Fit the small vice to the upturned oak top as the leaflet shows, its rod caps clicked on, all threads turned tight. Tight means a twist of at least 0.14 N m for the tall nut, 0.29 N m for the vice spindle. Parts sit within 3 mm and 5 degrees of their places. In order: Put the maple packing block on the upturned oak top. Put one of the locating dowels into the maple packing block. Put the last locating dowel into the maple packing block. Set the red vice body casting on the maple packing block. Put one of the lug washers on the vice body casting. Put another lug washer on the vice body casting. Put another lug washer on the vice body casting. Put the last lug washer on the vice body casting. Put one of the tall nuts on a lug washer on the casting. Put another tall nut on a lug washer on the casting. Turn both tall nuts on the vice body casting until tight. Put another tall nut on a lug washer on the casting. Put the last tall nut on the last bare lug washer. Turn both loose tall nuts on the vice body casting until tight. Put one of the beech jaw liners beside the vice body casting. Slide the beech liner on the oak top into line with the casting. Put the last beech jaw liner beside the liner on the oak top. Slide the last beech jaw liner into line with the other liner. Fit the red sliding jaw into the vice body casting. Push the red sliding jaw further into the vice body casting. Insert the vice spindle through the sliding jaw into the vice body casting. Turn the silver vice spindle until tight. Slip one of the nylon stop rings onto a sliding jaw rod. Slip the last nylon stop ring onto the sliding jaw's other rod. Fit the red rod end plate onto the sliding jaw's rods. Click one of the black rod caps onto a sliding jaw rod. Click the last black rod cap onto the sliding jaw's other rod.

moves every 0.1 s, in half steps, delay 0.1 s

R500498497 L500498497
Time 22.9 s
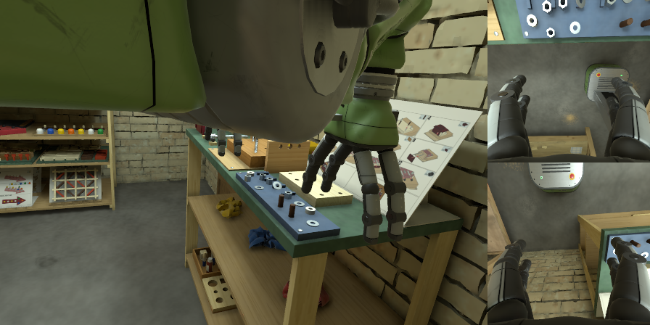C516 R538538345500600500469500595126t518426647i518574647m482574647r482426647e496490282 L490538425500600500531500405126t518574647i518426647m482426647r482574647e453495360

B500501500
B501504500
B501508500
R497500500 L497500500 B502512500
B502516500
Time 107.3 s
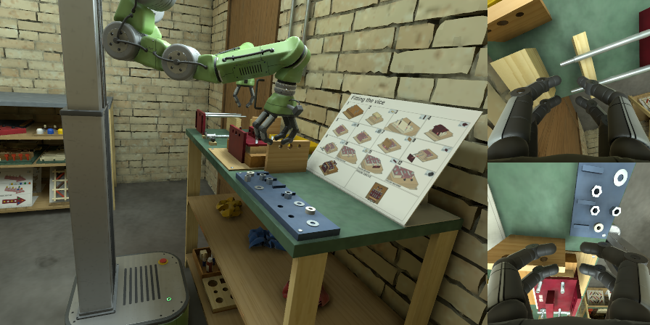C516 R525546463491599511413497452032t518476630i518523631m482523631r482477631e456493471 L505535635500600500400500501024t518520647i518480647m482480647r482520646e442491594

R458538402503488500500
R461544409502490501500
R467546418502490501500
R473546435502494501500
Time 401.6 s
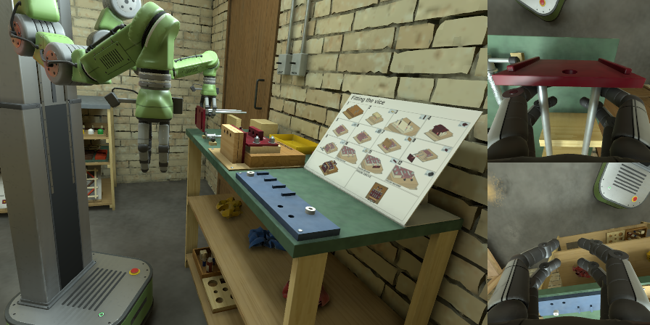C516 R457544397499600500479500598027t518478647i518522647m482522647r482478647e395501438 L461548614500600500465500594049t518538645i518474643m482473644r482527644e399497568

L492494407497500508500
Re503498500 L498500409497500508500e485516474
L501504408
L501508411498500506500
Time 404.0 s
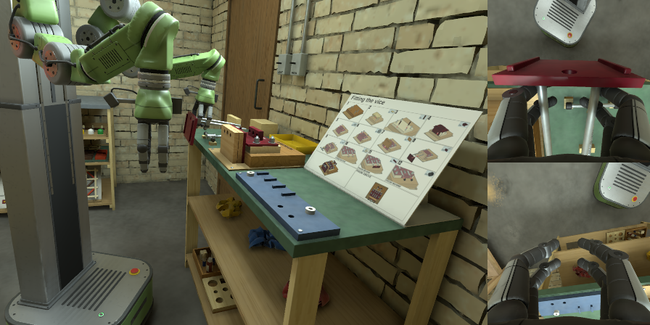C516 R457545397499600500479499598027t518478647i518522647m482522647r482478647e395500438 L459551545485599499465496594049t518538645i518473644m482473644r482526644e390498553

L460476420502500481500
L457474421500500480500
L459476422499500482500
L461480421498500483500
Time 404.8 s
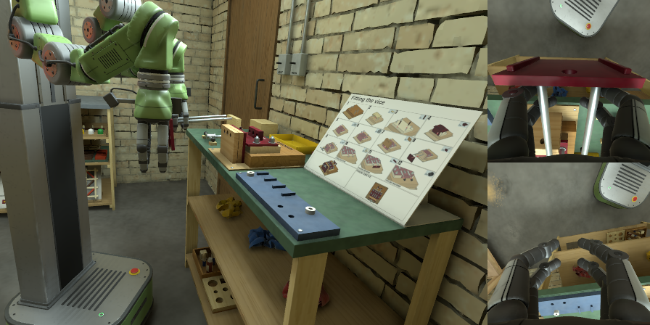C516 R457545396500600501479499598027t518478647i518522647m482522647r482478647e395500438 L444547510508600501465502594049t518538645i518473644m482473644r482526644e380499556

L477504420499500504500
L483506422498500509500
L493508435497500510500
L504506448497502510500
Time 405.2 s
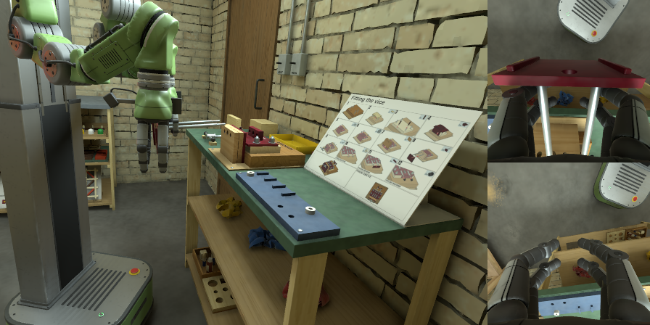C516 R457545396500600501479499598027t518478647i518522647m482522647r482478647e395500438 L440550496506600502465500594049t518538645i518473644m482473644r482526644e385498551

L513502472496502509500
L517494490
L513490502498500503500
hold
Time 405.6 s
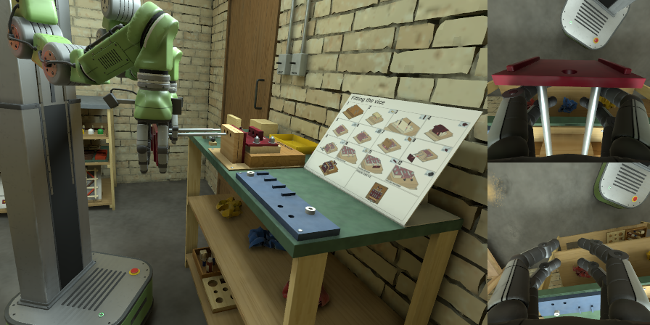C516 R457545396500600501479499598027t518478647i518522647m482522647r482478647e395500438 L442553488500600501465499594049t518538645i518473644m482473644r482526644e390498545

hold
hold
hold
hold
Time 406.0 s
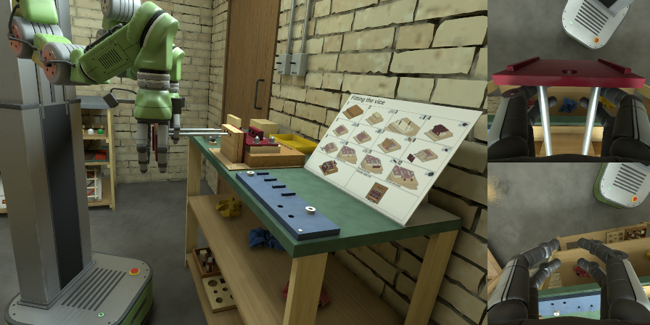C516 R457545396500600501479499598027t518478647i518522647m482522647r482478647e395500438 L443553488500600501465499594049t518538645i518473644m482473644r482526644e391498545

L504490505
L507490508499498502500
L508492509498498503500
L507490508
L504490505
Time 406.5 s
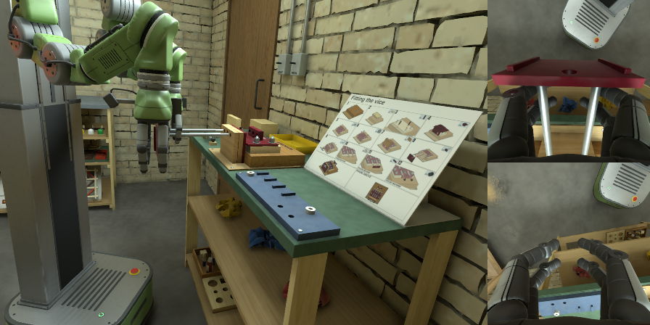C516 R457545396500600501479499598027t518478647i518522647m482522647r482478647e395500438 L445553489499600500464500593049t518538645i518473644m482473644r482526644e392498544

L500488503
hold
hold
hold
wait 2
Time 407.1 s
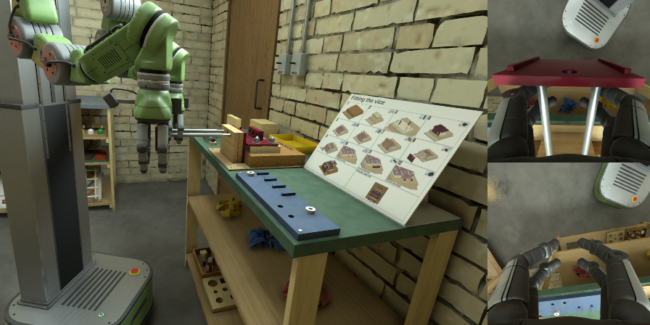C516 R457545396500600501479499598027t518478647i518522647m482522647r482478647e395500438 L446553489499600500464500593049t518538645i518473644m482473644r482526644e392498544

L496490505
L496492505
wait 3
L497486500
L497484500499502502500
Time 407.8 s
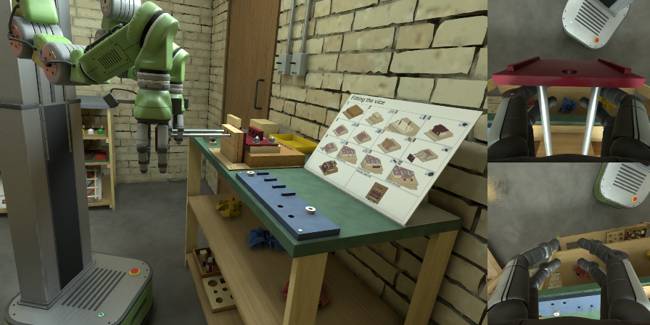C516 R457545396500600501479499598027t518478647i518522647m482522647r482478647e395500438 L445554490499600500464500593049t518538645i518473644m482473644r482526644e392499545

hold
L499488502
hold
hold
hold
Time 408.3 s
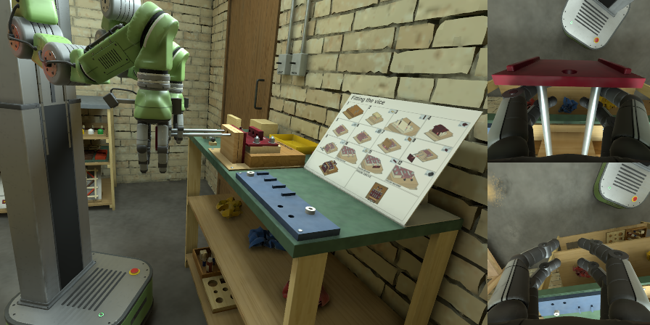C516 R457545396500600501479499598027t518478647i518522647m482522647r482478647e395500438 L446553490498600500465500594049t518538645i518473644m482473644r482526644e392498544

hold
L498490503
L504490505500498500500
L511490508
L516488509
L516488509
L520488510
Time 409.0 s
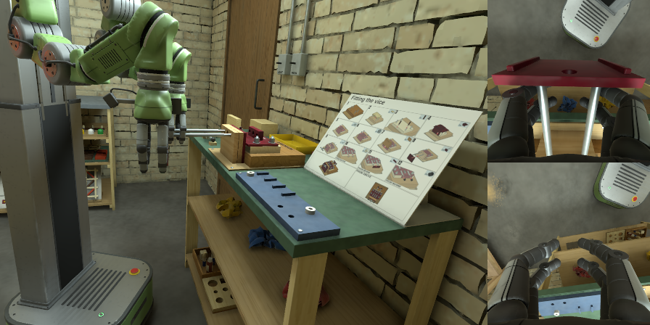C516 R457545396500600501479499598027t518478647i518522647m482522647r482478647e395500438 L448553491499600500464499593049t518538645i518473644m482473644r482526644e393498544

L524488511
L528488513
L526488515
L526490515
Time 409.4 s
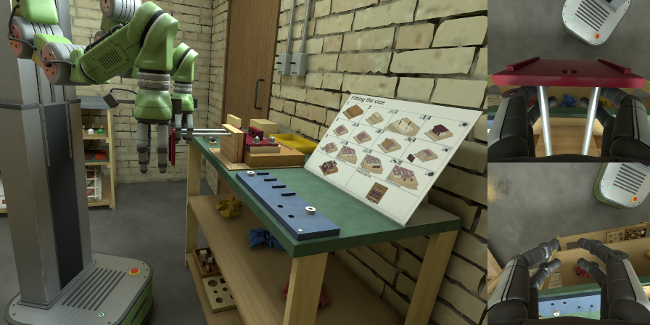C516 R457545396500600501479499598027t518478647i518522647m482522647r482478647e395500438 L453553492499600500465499593049t518538645i518473644m482473644r482526644e396498543

L526488512
L526488512
L525488514
L528488516
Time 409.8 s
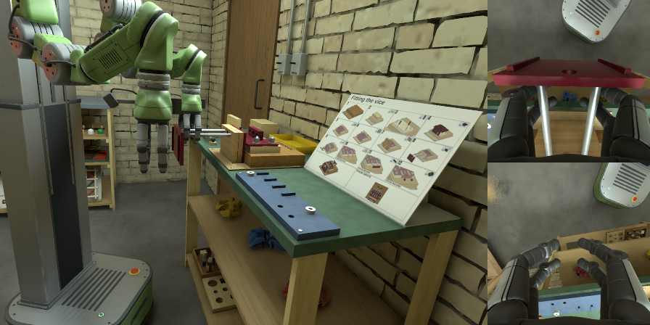C516 R457545396500600501479499598027t518478647i518522647m482522647r482478647e395500438 L459553495498600500465499594049t518538645i518473644m482473644r482526644e399498542

L531488515
L534488515
L534488515
L534486515
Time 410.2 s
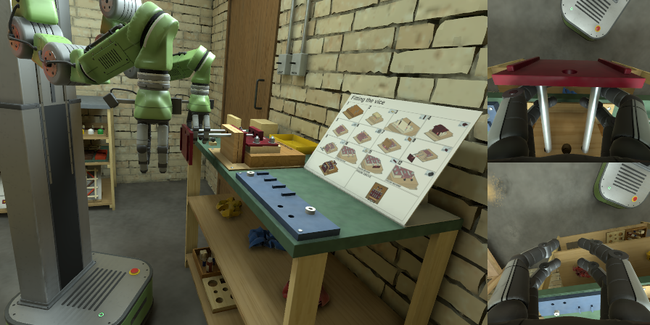C516 R457545396500600501479499598027t518478647i518522647m482522647r482478647e395500438 L466553498498600500465499594049t518538645i518473644m482473644r482526644e403498540

L534488515
L535488516
L532488517
L534486515
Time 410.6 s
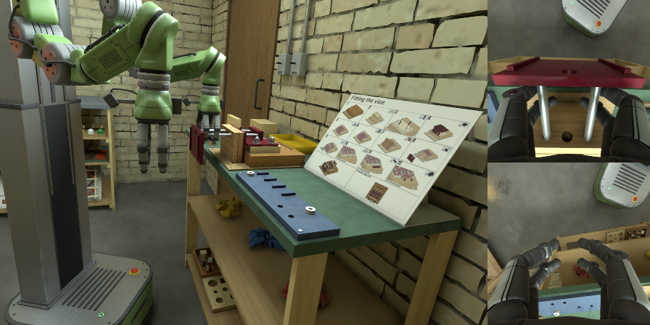C516 R457545396500600501479499598027t518478647i518522647m482522647r482478647e395500438 L475553501498600500465499594049t518538645i518473644m482473644r482526644e410497539

L534488515
L531486515
L522488514
L511486508
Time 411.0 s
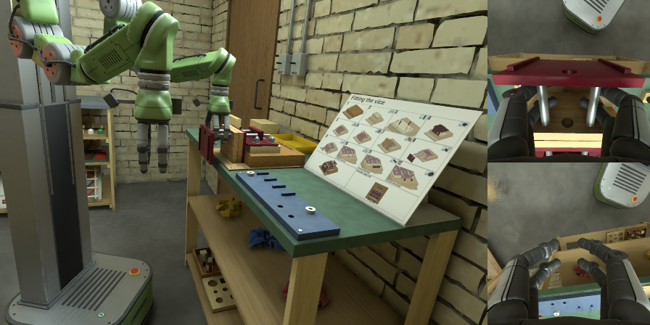C516 R457545396500600501479499598027t518478647i518522647m482522647r482478647e395500438 L482553503498600500465499594049t518538645i518473644m482473644r482526644e414497538

L500488503
hold
hold
hold
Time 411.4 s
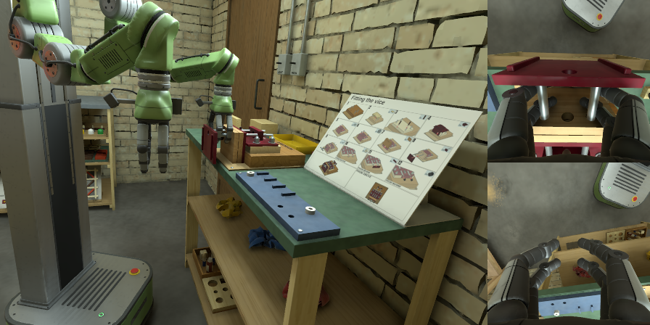C516 R457545396500600501479499598027t518478647i518522647m482522647r482478647e395500438 L484553504499600500465499594049t518538645i518473644m482473644r482526644e415496538

hold
hold
L498498503500500500500t500488498i500517496m500518496r500483496
Lt500499500i500501501m500501501r500499501e510514497
L496494502t500501500i500500501m500500501r500500501e507512498
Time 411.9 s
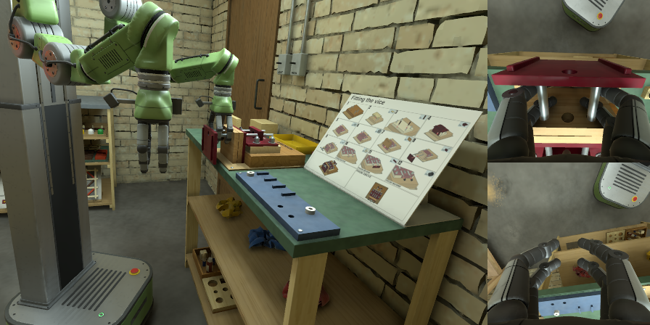C516 R457545396500600501479499598027t518478647i518522647m482522647r482478647e395500438 L484554504499600500465500594050t518539645i518473644m482473644r482527644e415497538

Lt500501500i500501500m500500501r500499500e507506498
Lt500501500i500501499m500501499r500499499
Lt500501500i500500499m500500499r500500499
Lt500507500i500488500m500488500r500512500
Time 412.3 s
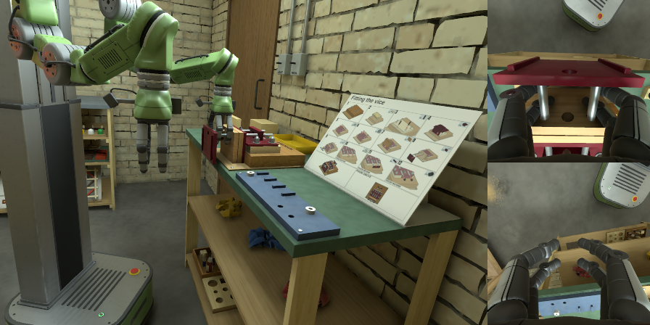C516 R457545396500600501479499598027t518478647i518522647m482522647r482478647e395501438 L484553504499600500465499594057t518542646i518469645m482469645r482530645e415498538

Lt500514500i500478501m500478501r500522501
Lt501518500i500473501m500472500r500529501
Lt501510501i500485501m500482500r500516501
Lt500501500i500495500m500495500r500505500
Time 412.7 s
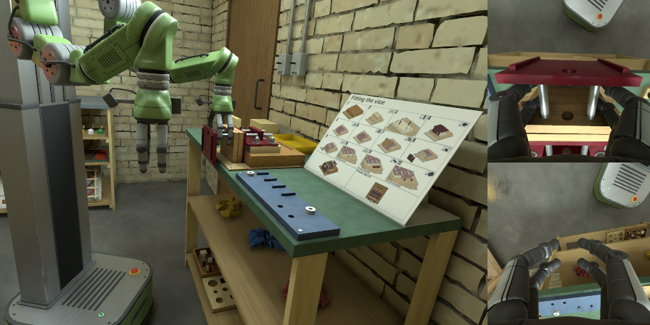C516 R457545396500600501479499598027t518478647i518522647m482522647r482478647e395501438 L484553504499600500465499594099t519559646i518445646m482444646r482556646e415498538

L499498502t500495501
L496484502t500495500i500502500m500504500r500497500
L496468502m500502501
L498462503
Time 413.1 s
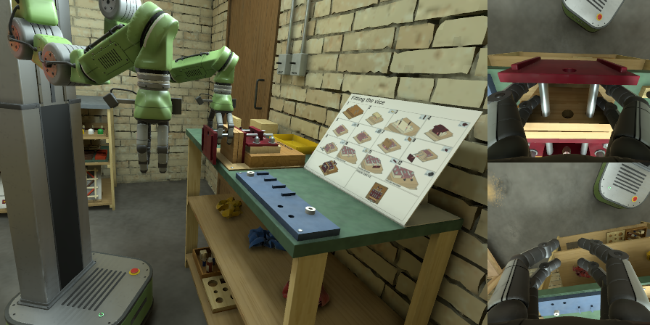C516 R457545396500600501479499598027t518478647i518522647m482522647r482478647e395501438 L484550504499600500465499594092t519554646i518446646m482446646r482554646e415497538

L499466502
L499472502
L497472500501500498500
L488466499502500494500
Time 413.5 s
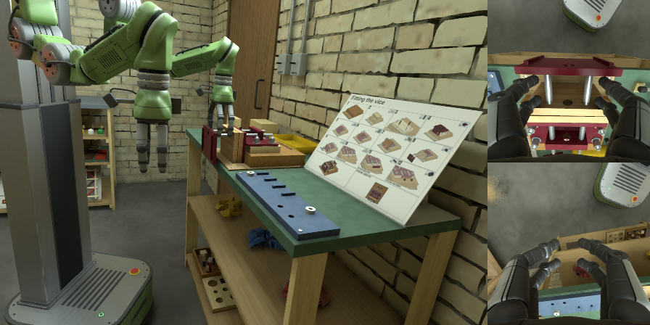C516 R457545396500600501479499598027t518478647i518522647m482522647r482478647e395501438 L484544504499600500465499594091t519553646i518446646m482446647r482553646e416494538

L476462495504500488500
L456472485507500480500
L435488477512500474500
L425510474513500470500
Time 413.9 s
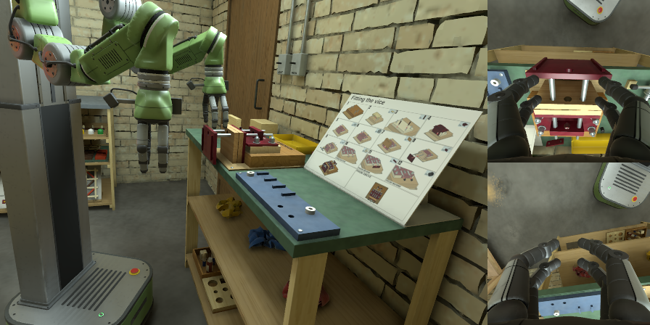C516 R457545396500600501479499598027t518478647i518522647m482522647r482478647e395501438 L476538501513599505465500593091t519553646i518446646m482446647r482553646e405495539

L428530476512500471500
L448544483508500476500
L472546491505500484500
L488540499503500492500
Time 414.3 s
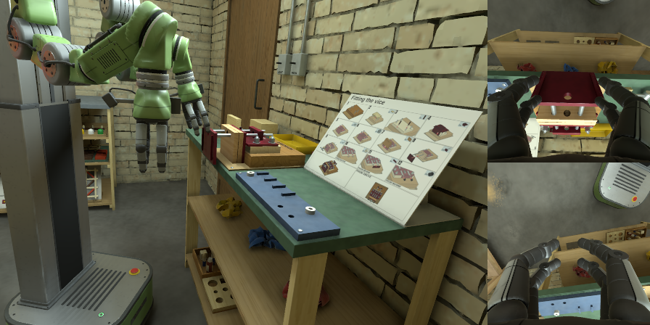C516 R457544396500600501479499598027t518478647i518522647m482522647r482478647e395501438 L465544497530595511464500593091t519553646i518446646m482446647r482553646e394501543

L497530500
L499514502
hold
hold
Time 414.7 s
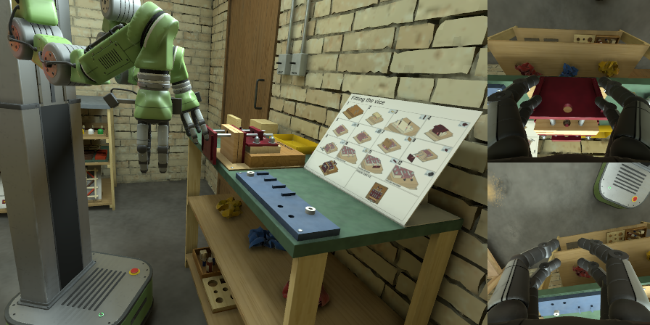C516 R457545396500600501479499598027t518478647i518522647m482522647r482478647e395501438 L465550497531594512464500593091t519553646i518446646m482446647r482553646e392504544

Lt500499500i500504500m500502499r500496500e500512500
L499500502501502498500t500493500i500506500m500508499r500494500
Lt500490501i500506501m500511500r500494501
L500500503500500500500t500491500i500506500m500506500r500494500
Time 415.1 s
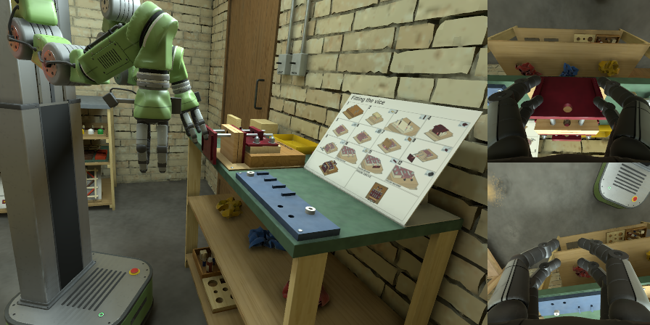C516 R457544396500600501479499598027t518478647i518522647m482522647r482478647e395501438 L465550497532594513465499594084t519550646i518450646m482450646r482550646e392505544

L508498506t499500500i500506500m500505500r500494500
L517498510t500502500m500502500
L522498511t500501500
L523498512t500498500
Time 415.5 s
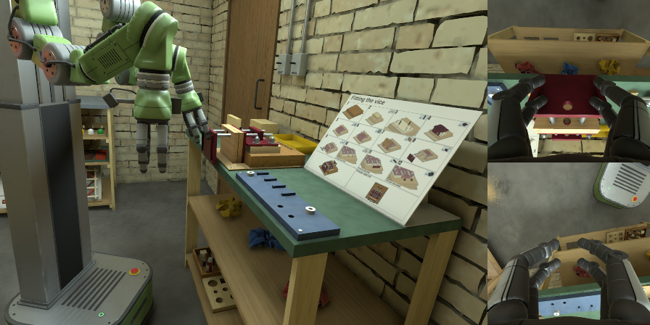C516 R457545396500600501479499598027t518478647i518522647m482522647r482478647e395501438 L468550498532594512465499594075t518547647i518456646m482456646r482544646e393505543

L524498511t500501500i500502500m500501500r500499500
L528498513t500497500i500507500m500507500r500493500
L526494515t500492499i500513499m500512499r500487499
L525492514t500490499i500513499m500514499r500485499
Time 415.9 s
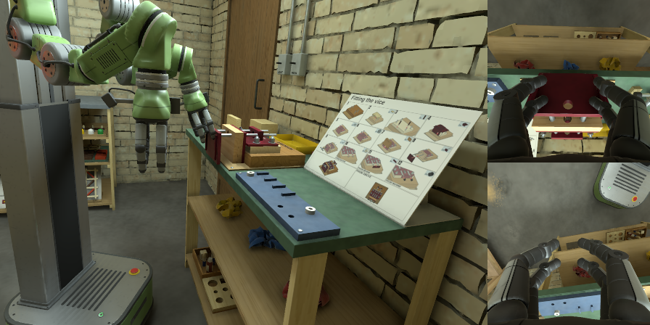C516 R457544396500600501479499598027t518478647i518522647m482522647r482478647e395501438 L472550499531594512465499594069t518545647i518460646m482458646r482542646e395505542

L522488511t501500500i500495500m500497500r500502500
L520484510t500504501i500490501m500491501r500508501
L523484512m500488501r500511501
L530484517m500487501r500512501
